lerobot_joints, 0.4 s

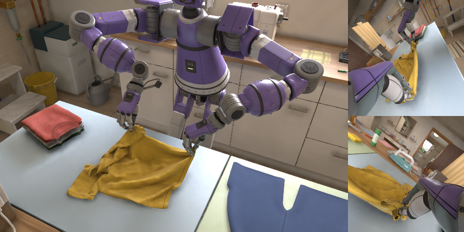R joints 120 35 -123 131 -150 74 -70, 449 -70 117, 16 1 -99, 98 7 16, 0, tips 19 38 125, 22 53 126, 3 46 124, -12 47 122. L joints 80 73 -77 120 84 -37 -19, 430 184 99, 12 -7 -99, -50 85 -12, 0, tips 14 -40 124, 22 -51 126, 2 -49 125, -12 -47 122. Torso joints 481. Base. Camera 1155 478 850, -71 -36 -61, -45 89 0
{"right_j1.pos": 120.0, "right_j2.pos": 35.2, "right_j3.pos": -122.9, "right_j4.pos": 131.0, "right_j5.pos": -150.3, "right_j6.pos": 74.0, "right_j7.pos": -69.9, "right_grip.pos": 0, "right_thumb_x.pos": 18.6, "right_thumb_y.pos": 38.2, "right_thumb_z.pos": 125.1, "right_index_x.pos": 22.2, "right_index_y.pos": 52.6, "right_index_z.pos": 126.3, "right_middle_x.pos": 2.6, "right_middle_y.pos": 46.4, "right_middle_z.pos": 123.8, "right_ring_x.pos": -12.4, "right_ring_y.pos": 46.7, "right_ring_z.pos": 121.6, "left_j1.pos": 79.6, "left_j2.pos": 72.8, "left_j3.pos": -77.3, "left_j4.pos": 119.5, "left_j5.pos": 83.6, "left_j6.pos": -36.8, "left_j7.pos": -18.6, "left_grip.pos": 0, "left_thumb_x.pos": 13.9, "left_thumb_y.pos": -40.1, "left_thumb_z.pos": 124.0, "left_index_x.pos": 21.8, "left_index_y.pos": -50.6, "left_index_z.pos": 125.8, "left_middle_x.pos": 1.9, "left_middle_y.pos": -48.5, "left_middle_z.pos": 124.8, "left_ring_x.pos": -12.3, "left_ring_y.pos": -46.8, "left_ring_z.pos": 121.8, "t1.pos": 480.7, "forward.pos": 0.0, "left.pos": 0.0, "turn_left.pos": 0.0}

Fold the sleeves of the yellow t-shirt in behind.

{"right_j1.pos": 114.0, "right_j2.pos": 32.3, "right_j3.pos": -124.4, "right_j4.pos": 133.3, "right_j5.pos": -154.3, "right_j6.pos": 78.8, "right_j7.pos": -65.2, "right_grip.pos": 0, "right_thumb_x.pos": 20.2, "right_thumb_y.pos": 78.3, "right_thumb_z.pos": 102.9, "right_index_x.pos": 17.9, "right_index_y.pos": 26.5, "right_index_z.pos": 113.0, "right_middle_x.pos": 5.2, "right_middle_y.pos": 38.2, "right_middle_z.pos": 119.0, "right_ring_x.pos": -12.4, "right_ring_y.pos": 47.5, "right_ring_z.pos": 121.6, "left_j1.pos": 74.1, "left_j2.pos": 76.6, "left_j3.pos": -79.6, "left_j4.pos": 122.2, "left_j5.pos": 82.3, "left_j6.pos": -32.5, "left_j7.pos": -20.0, "left_grip.pos": 0, "left_thumb_x.pos": 20.1, "left_thumb_y.pos": -76.0, "left_thumb_z.pos": 104.4, "left_index_x.pos": 18.5, "left_index_y.pos": -25.7, "left_index_z.pos": 112.6, "left_middle_x.pos": 5.2, "left_middle_y.pos": -37.9, "left_middle_z.pos": 118.6, "left_ring_x.pos": -12.3, "left_ring_y.pos": -46.9, "left_ring_z.pos": 121.9, "t1.pos": 480.5, "forward.pos": 0.0, "left.pos": -0.1, "turn_left.pos": 0.0}
